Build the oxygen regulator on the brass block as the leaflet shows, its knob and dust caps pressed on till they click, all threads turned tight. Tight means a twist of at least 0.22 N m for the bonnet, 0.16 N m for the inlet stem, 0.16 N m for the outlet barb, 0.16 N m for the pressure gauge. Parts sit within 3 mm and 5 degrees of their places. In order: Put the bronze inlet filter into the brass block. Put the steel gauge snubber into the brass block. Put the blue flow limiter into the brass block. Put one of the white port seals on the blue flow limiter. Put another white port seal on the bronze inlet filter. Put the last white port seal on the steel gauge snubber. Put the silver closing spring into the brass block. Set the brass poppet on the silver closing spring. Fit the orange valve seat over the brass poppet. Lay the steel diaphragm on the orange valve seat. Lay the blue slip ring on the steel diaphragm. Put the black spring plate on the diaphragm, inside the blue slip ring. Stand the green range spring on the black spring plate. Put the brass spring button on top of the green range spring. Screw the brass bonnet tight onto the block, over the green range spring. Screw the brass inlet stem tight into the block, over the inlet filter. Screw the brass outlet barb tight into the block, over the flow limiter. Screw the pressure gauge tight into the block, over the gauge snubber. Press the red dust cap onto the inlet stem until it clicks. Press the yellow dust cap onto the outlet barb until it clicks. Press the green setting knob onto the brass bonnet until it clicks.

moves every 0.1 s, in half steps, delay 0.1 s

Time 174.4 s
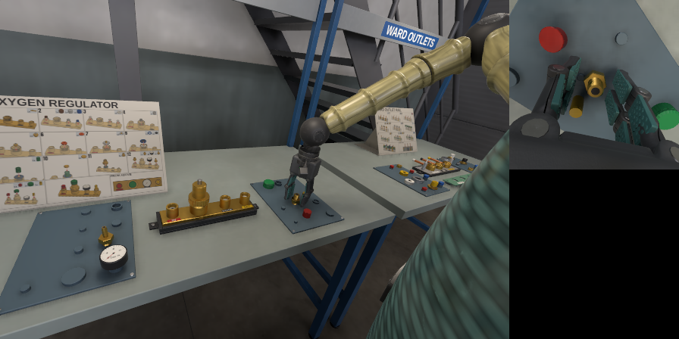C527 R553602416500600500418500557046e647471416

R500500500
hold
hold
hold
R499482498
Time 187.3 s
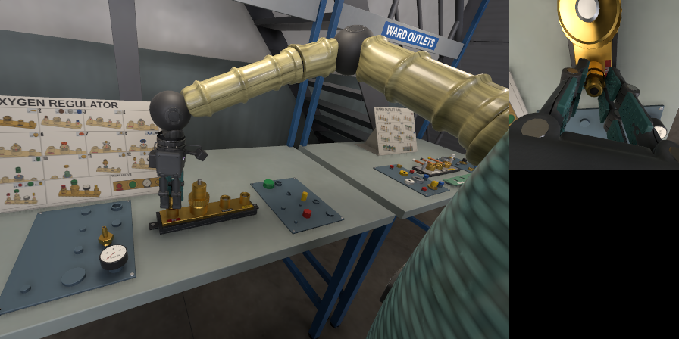C527 R459591377500600500510500400025e563488417

R500502500500582500500e497488495
R500502500499596498500
R500502500499604498500e492476488
R500502500499608498500e493478490
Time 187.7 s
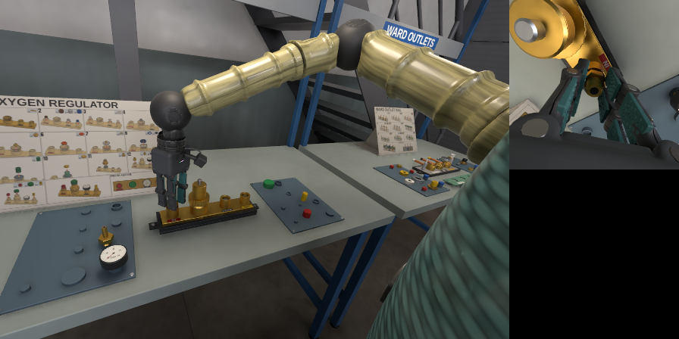C527 R459591377500600500456500410025e562485416

R500502500499608498500
R500502500499606498500e491472487
R500500500499606498500
R500500500499608498500e488468482
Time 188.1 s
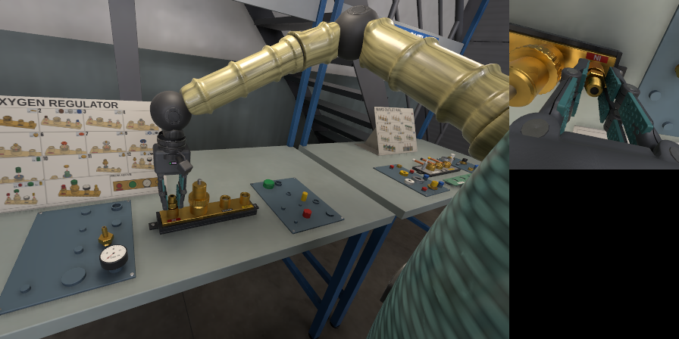C527 R459591377500600500405500469025e560479413

R502500499501608497500e488468482
R500500500501606497500
R500500500499606498500e485466477
R500500500499608498500
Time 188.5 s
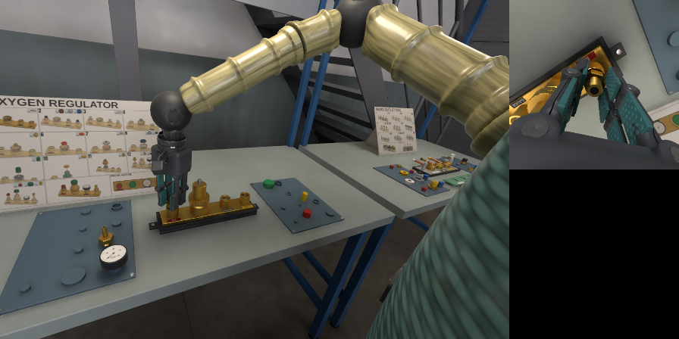C527 R459591377499600500411499546025e557472409

R499500498499610498500e480462470
R501500497498610497500
R501500497498612497500e477460465
R501500497498612497500
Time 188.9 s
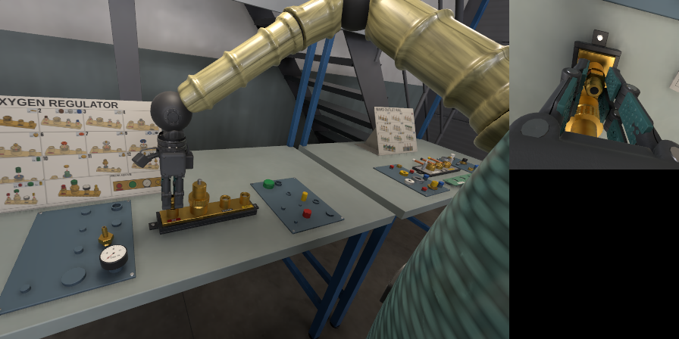C527 R459591378499600500473500596025e554464403

R501500497499612498500e473458456
R501500497499612498500
R501500497499612498500e469458449
R501500497499614498500
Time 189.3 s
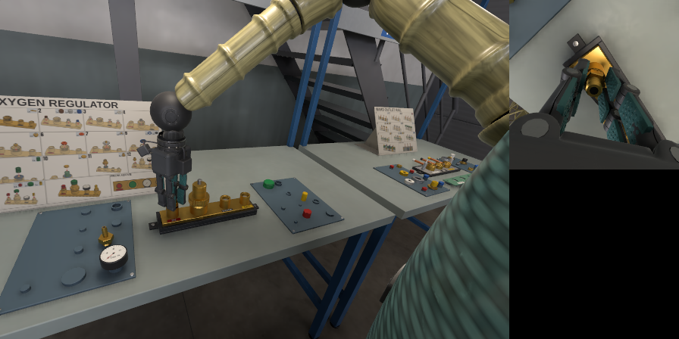C527 R459591378499600500553500585025e548454393

R501500497499614498500e466462441
R501500497499612498500
R501500497499612498500
R501502497499612498500e461470430
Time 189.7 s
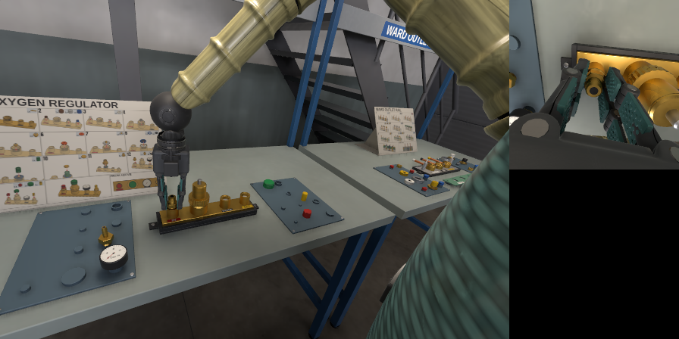C527 R459591378499600500596500527025e541445381

R501502497499612498500
R501502497499612498500
R501502497499612496500e459482427
R501502497499610496500
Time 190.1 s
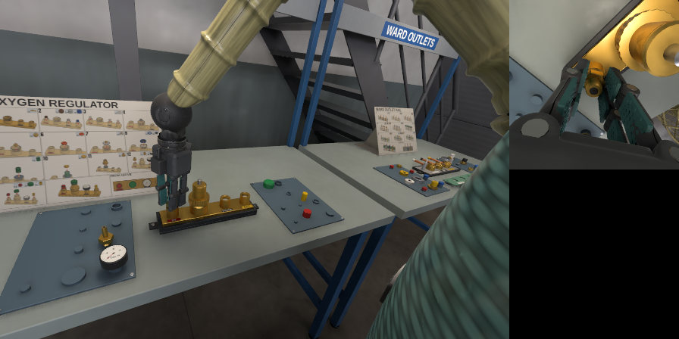C527 R459591378499600500578501438025e533439365

R501502497499596498500
R501502497499572498500e475496454
R501502497499542498500
R501500497499516498500
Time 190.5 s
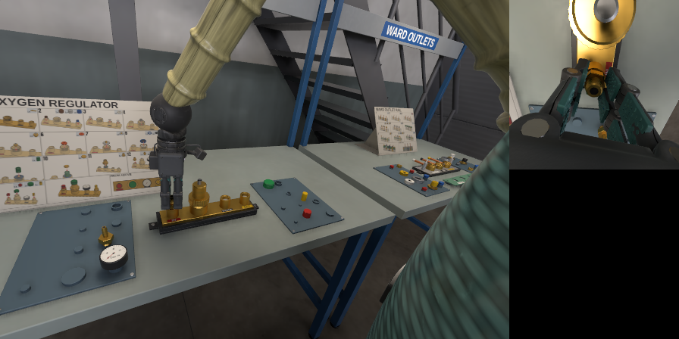C527 R458591378499600500520500402025e526437352

hold
hold
R501500497500498500513
hold
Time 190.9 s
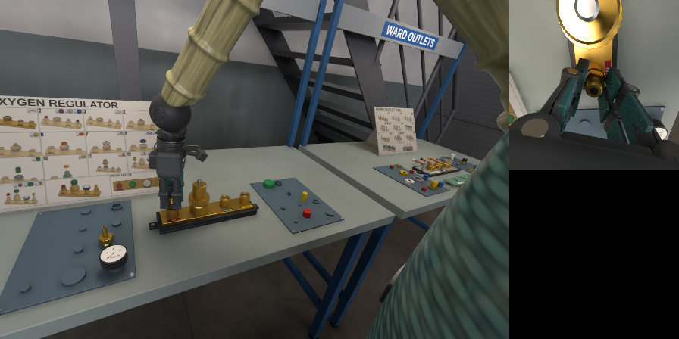C527 R458591378499600500512500401025e525437351

hold
R500500500
R498500501499492498500
R498498501500472500500
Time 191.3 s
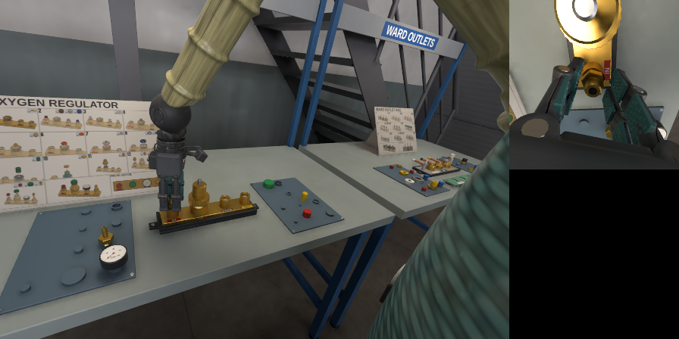C527 R459591377500600500513500401038e525437351

R500496500500446500500e520502537
R502498499500418500500
R500500500500398500500e535514571
R500502500501388502500
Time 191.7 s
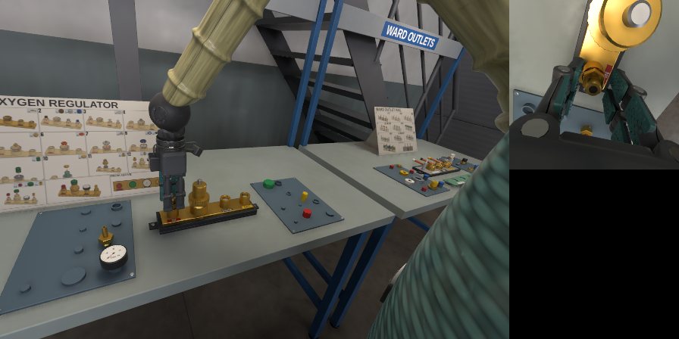C527 R459591377500600500557500418038e528437358

R500500500501388502500
R502500499500388500500e541528576
R500498500500388500500
R499500503498388501500
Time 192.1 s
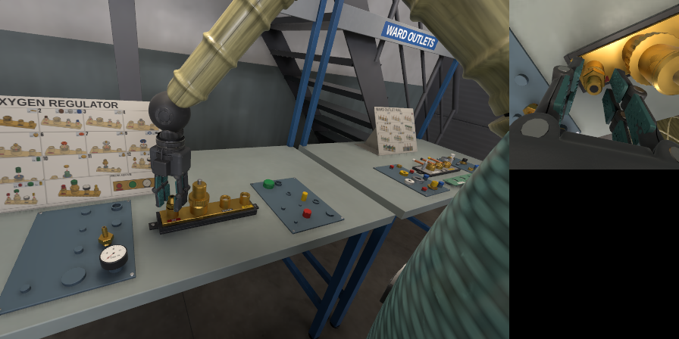C527 R459591377500600500599500488038e536442373

R500500500498388501500e537540571
R501500497501390502500e537544567
R500500500501388502500
R500502500501388502500e531548558
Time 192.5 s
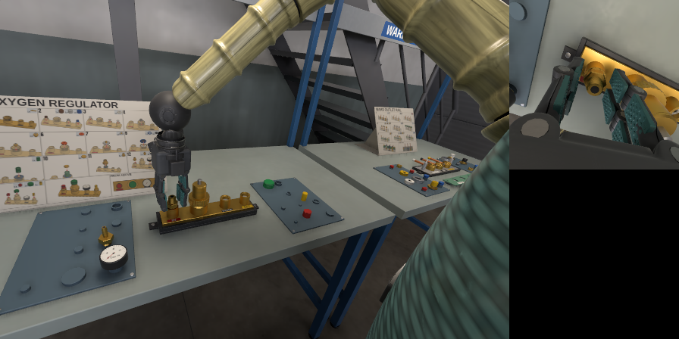C527 R459591377500600500576500565038e545450388

R500500500500388500500
R502502499500388500500e526546547
R499500498501388502500e526546543
R500500500501388502500
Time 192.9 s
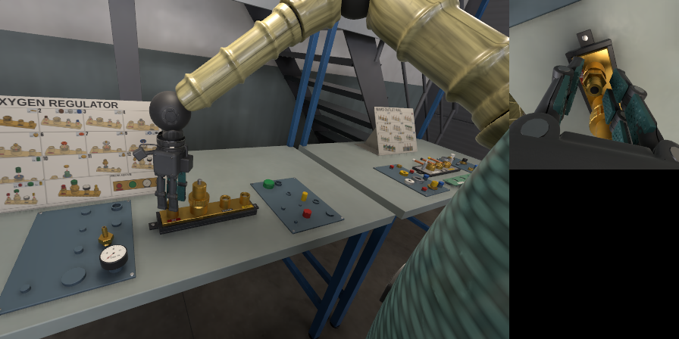C527 R459591377500600500502500600038e551460399

R500500500501388502500e521544536
R500502500501390502500
R500502500500394500500e516540528
R499500498500394500500e517536525
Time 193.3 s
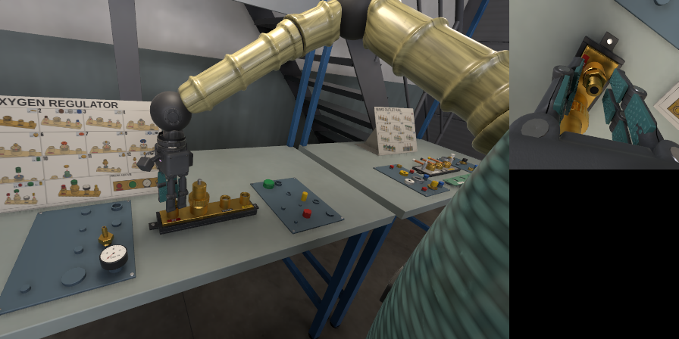C527 R459591378500600500428500569038e556469407

R499500498501394502500e515538523
R500500500501392502500
R502500499501392502500e512532518
R500498500501394502500e512532518
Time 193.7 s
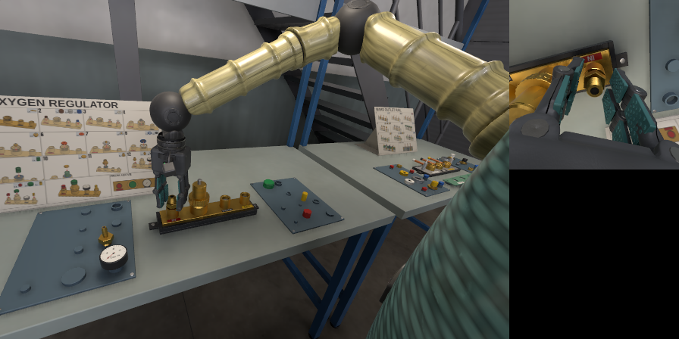C527 R459591377500600500400500497038e559477412

R502502499501394502500
R500502500500392500500e509528513
R500500500502394499500e509530513
R500500500501394502500
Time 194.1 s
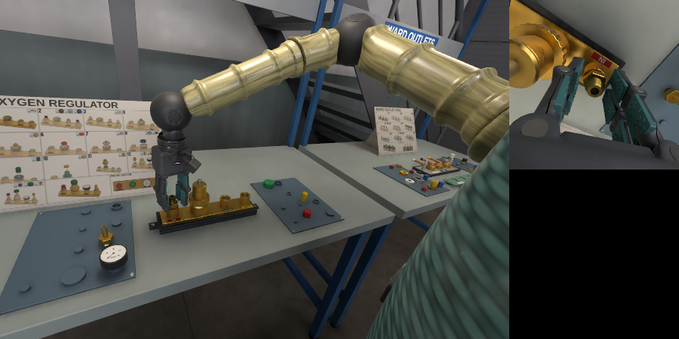C527 R459592377500600500433500426038e561483415

R500500500501396502500e507524510
R499500498501408502500
R499500498500426500500e504518507
R500500500500452500500
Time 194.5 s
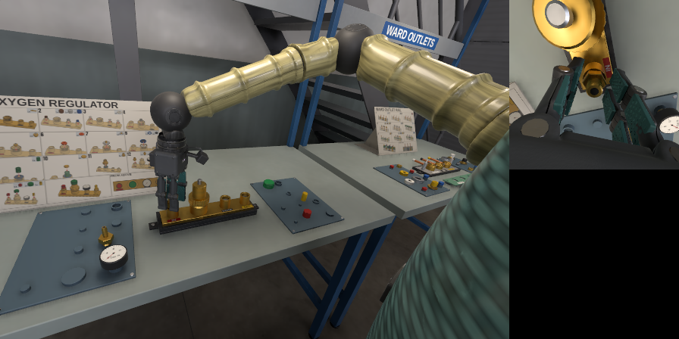C527 R459592377500600500491500400038e563488417

R500500500500480500500
R500500500500496500500
hold
hold
R500500500500500500475
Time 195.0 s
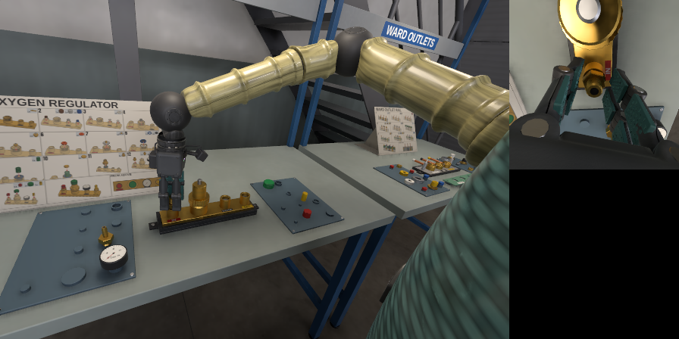C527 R459592377500600500513500401038e563490418

hold
hold
hold
hold
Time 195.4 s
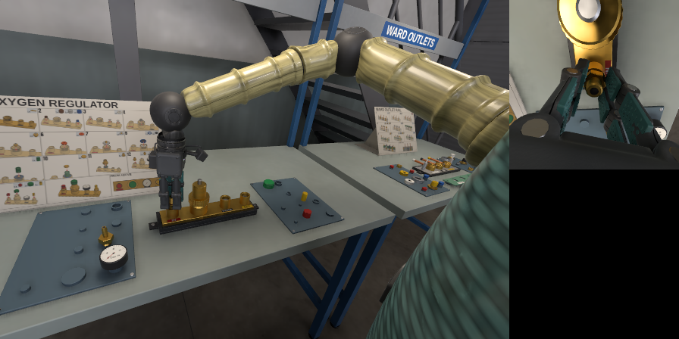C527 R459592377500600500513500401025e563490418

hold
R500500500500512500500
R500500500500536500500
R500500500500562500500e497488495
R500500500500586500500e497486495
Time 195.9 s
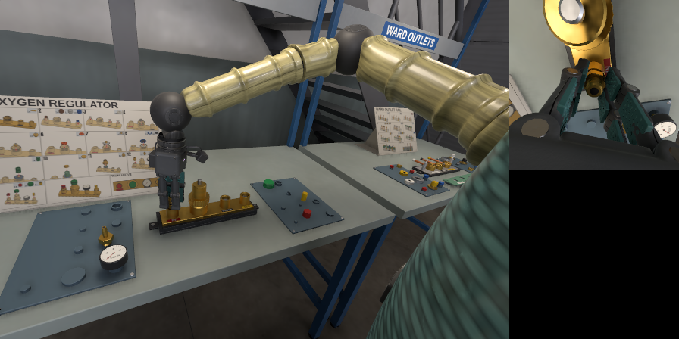C527 R459592377500600500495500400025e563488417

R500500500499600498500
R500500500499604498500e491476489
R500500500499604498500
R500500500499604498500e492476488
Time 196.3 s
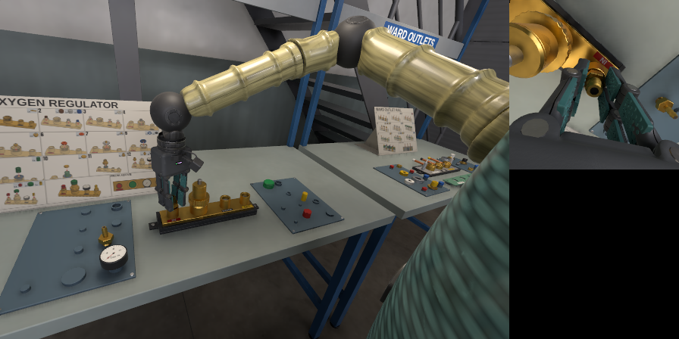C527 R459592377500600500429500429025e561484416

R500500500499604498500
R500500500499604498500e491474487
R500500500499604498500
R500500500499606498500e488470482
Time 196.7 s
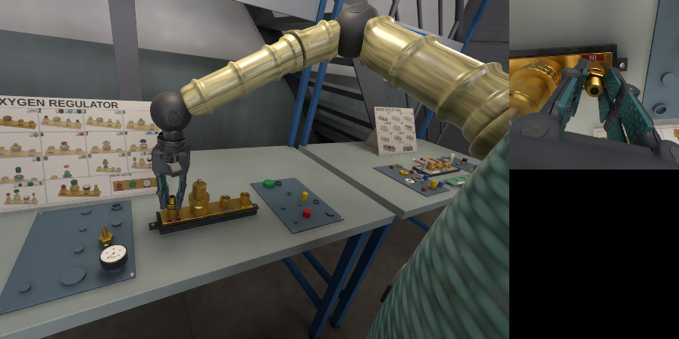C527 R459592377500600500400500499025e560479413

R500500500499608498500e487470480
R500500500501608497500e485466477
R499500498501610497500
R499500498499610498500e482462473
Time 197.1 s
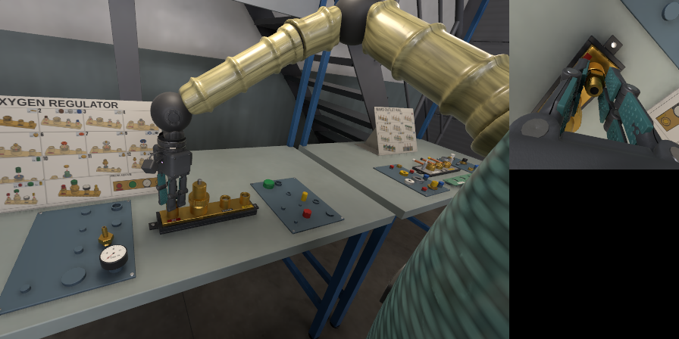C527 R459592377499600500429499571025e557472409

R499500498499610498500
R499500498498610497500e478460467
R499500498498612497500e479460464
R499500498499614498500
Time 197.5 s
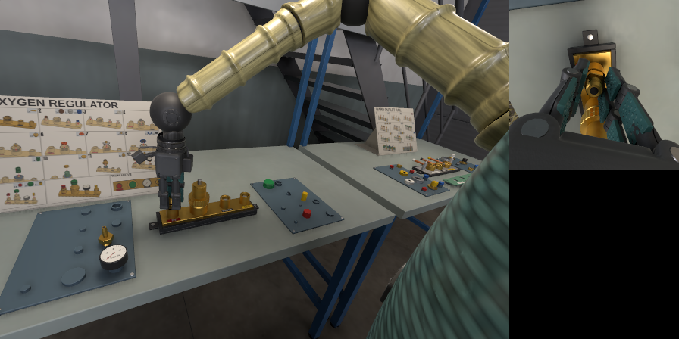C527 R459592378500600500504500600025e552463402

R501500497499616498500e475456454
R501500497499614498500
R501500497499614498500e469456446
R501500497499614498500
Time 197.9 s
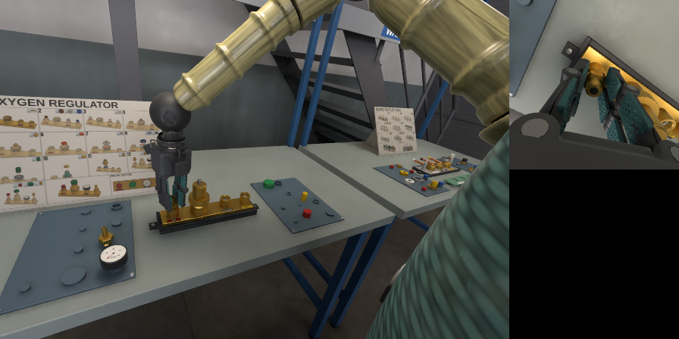C527 R459592378500600500578500563025e547453392

R501500497499614498500e465460437
R501500497499616498500
R501500497499616498500e461466430
R501500497501614497500e461470430
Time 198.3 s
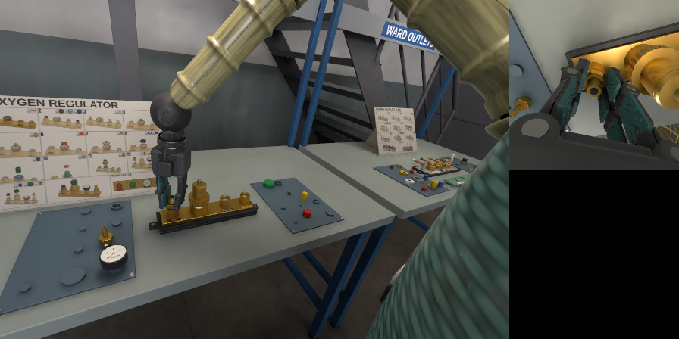C527 R459592378499600500598501482025e539444378

R501500497501614497500
R499498498501608497500
R499498498501594497500e466486438
R499498498499578498500
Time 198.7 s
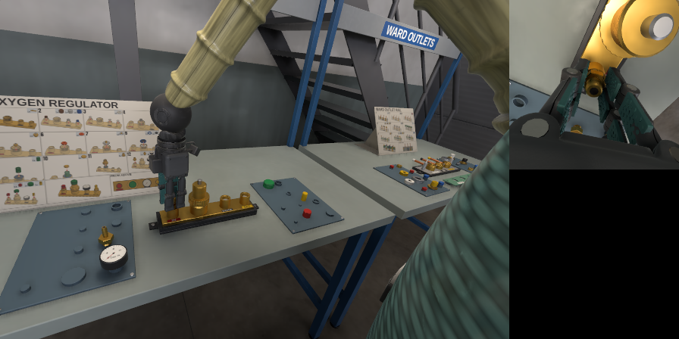C527 R459591378500600500554500416025e531439363

R500498500499562498500
R500498500499548498500
R499498498500538500500
R499498498500528500500
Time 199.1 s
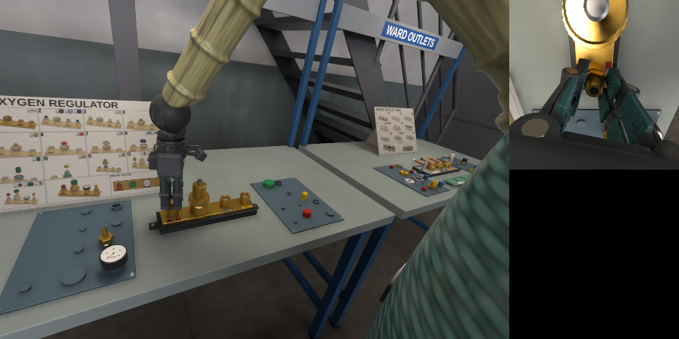C527 R458591378500600500515500401025e526437354

R499498498500520500500
R500498500500516500500
hold
hold
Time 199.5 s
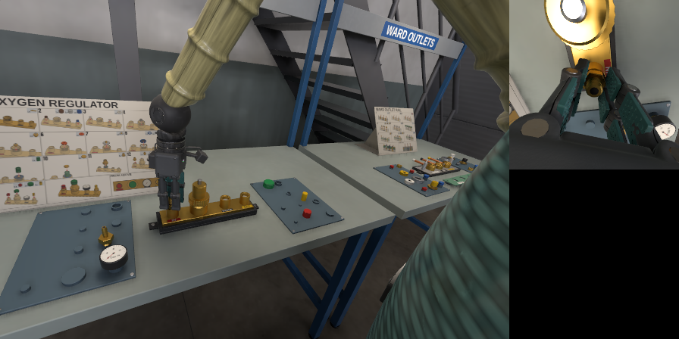C527 R458591378500600500502500400025e525437351

R499498498500504500513
hold
hold
hold
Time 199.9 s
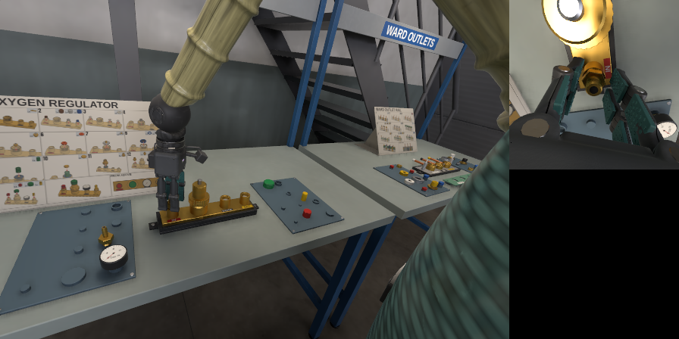C527 R458591377500600500501500400038e524437351

R503500501500500500500
R503486501e509492503
R499470498500496500500e517484501
R493454493500476500500e527478504
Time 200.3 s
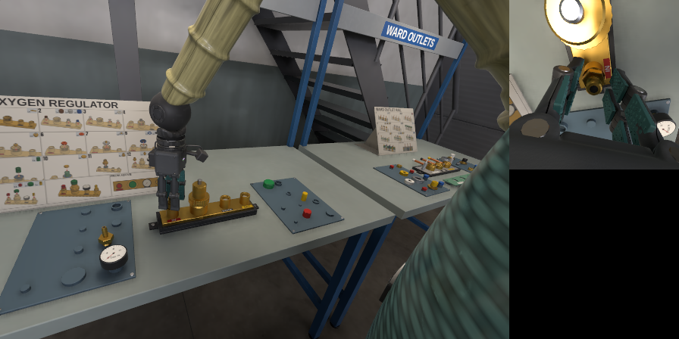C527 R458589378500600500501500400038e525436351

R484450487500452500500e530480513
R475458480500428500500e529490529
R470472477500410500508e523504542
R469484475500404500500e519514550
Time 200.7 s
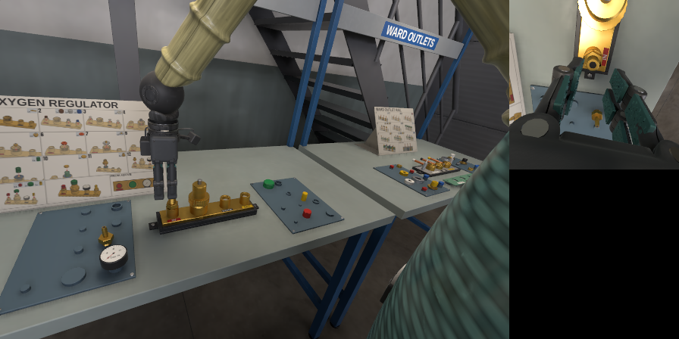C527 R455580374500600500541500409038e531432354

R468492473500404500520e513522552
R468496473500402500500e511528553
R468498473499402503515e508534552
R470502472498402501500e505538552
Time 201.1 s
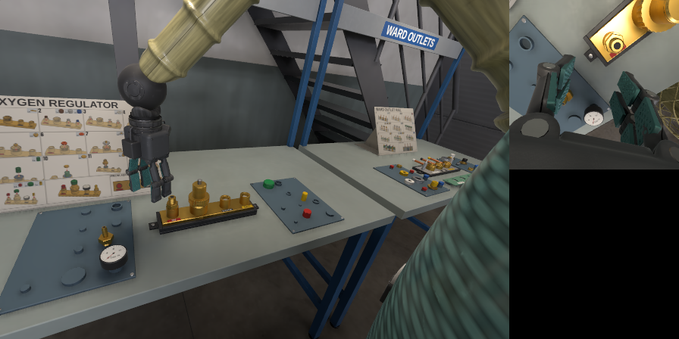C527 R448578369500600500592500460063e534436364

R471502474500404500510e501542549
R468504473501404502500e498544547
R468506473499404503500
R468508473498404501500
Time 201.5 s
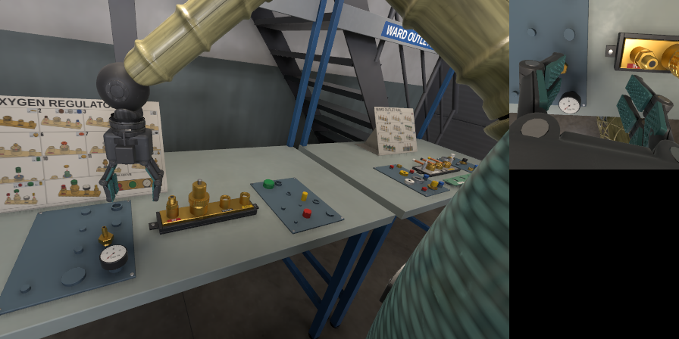C527 R441579363500600500595500531080e534445375

R471508474500402500500e490552535
R470510472501402502500e489554534
R468510473501404502500e485556529
R472512475501410502500e484552523
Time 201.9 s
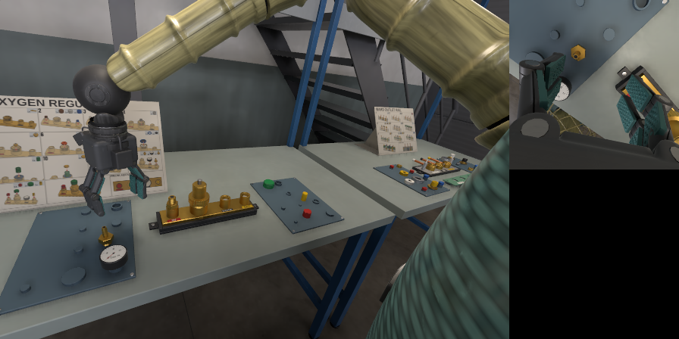C527 R434581357500600500550500587080e532456382

R473512477499418503500e485546517
R478512481498432501500e486538512
R483512485500446500500e487534509
R491516489501468502500
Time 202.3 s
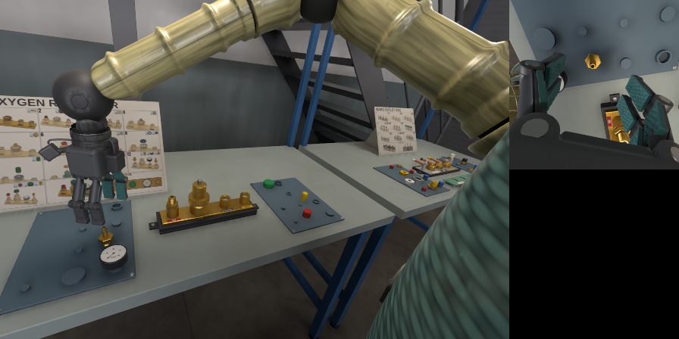C527 R429583353500600500496500600080e529466386

R497520495501486502500
R501516497
R500512500
hold
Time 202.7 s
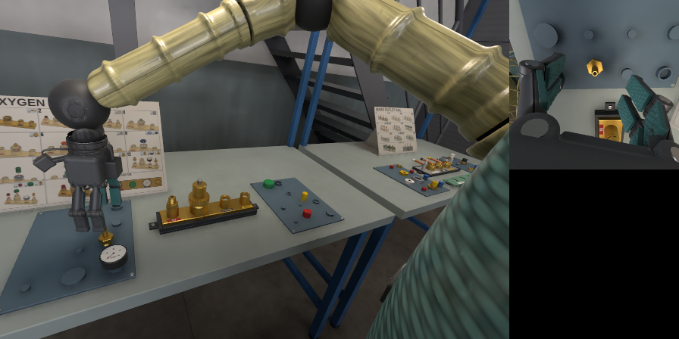C527 R428587352500600500485500599080e527470387

hold
hold
hold
R500512500499500498465
R500526500
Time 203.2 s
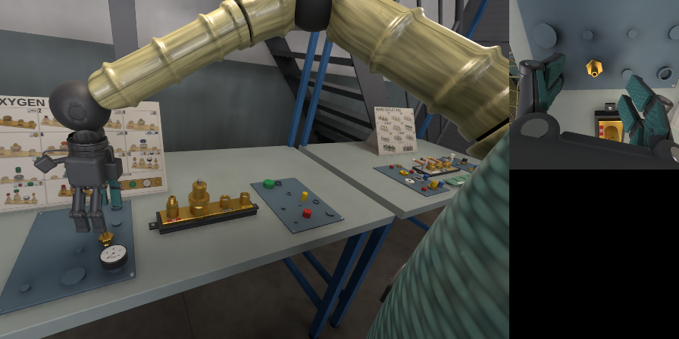C527 R428588352500600500485500599080e527470387

R500540500e489524502
R500544500e487526502
R499544498e489526502
R499538498e490520499
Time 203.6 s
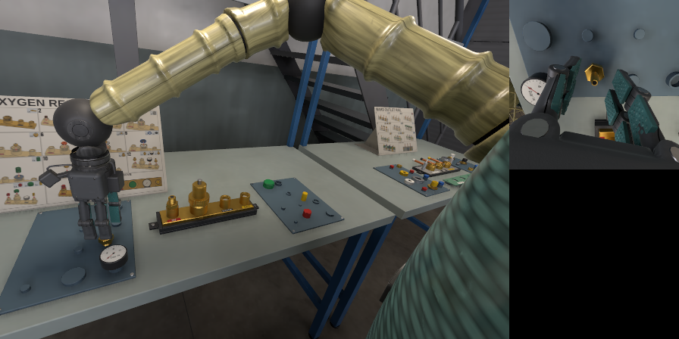C527 R428596352501600500485500599045e525475387

R502530499e492516498
R502520499e494510499
R500512500e496508501
R500506500501502502468e498504501
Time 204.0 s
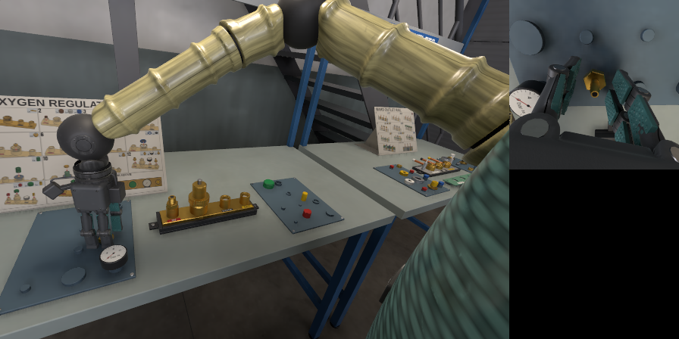C527 R428602352501600500485500599045e523479387

hold
R501500497500500500500
R499498498
hold
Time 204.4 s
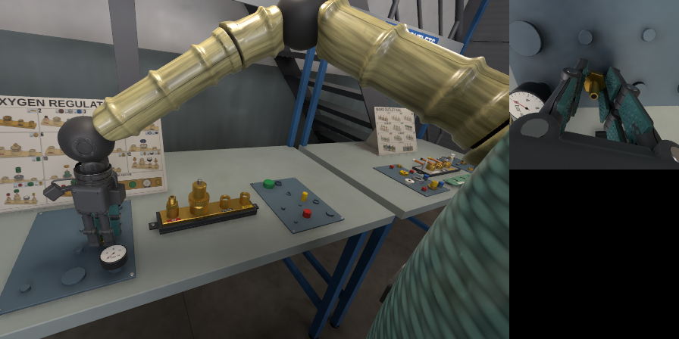C527 R428603352500600500486500599025e523479387

hold
hold
R500482500
R504464502500496500500
R515442509500484500500
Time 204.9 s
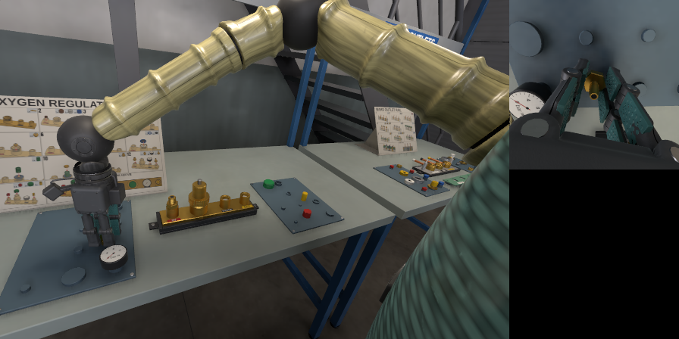C527 R428602352500600500486500599025e523479387

R531430518500470500500e546466527
R548424533500450500500e569468546
R565428544500430500500e582474556
R575434549500418500500e594480563
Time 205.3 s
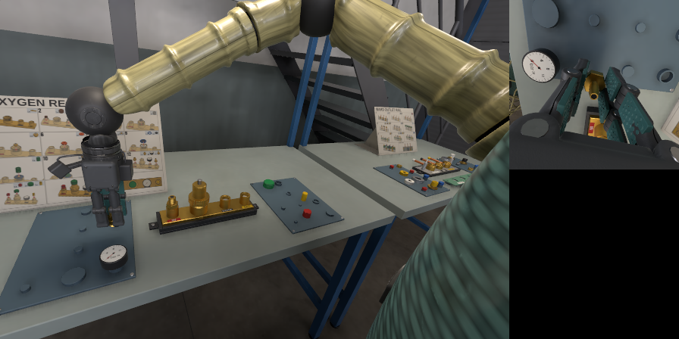C527 R434588356500600500464500593025e533471392

R582442551500414500500e598490562
R585448552500410500500e602496560
R587454555502406499500e606504559
R588458557502404499500e606508555
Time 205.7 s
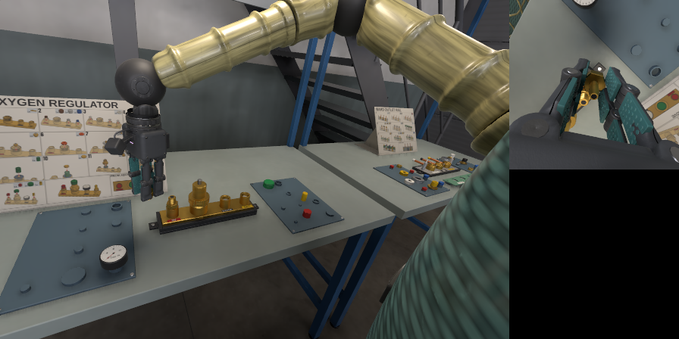C527 R451575366499600500416499554025e554468405

R589464559501404497500e608512551
R591468558501402497500e609516545
R591474558500402500500e610522540
R590480556500404500500e610524535
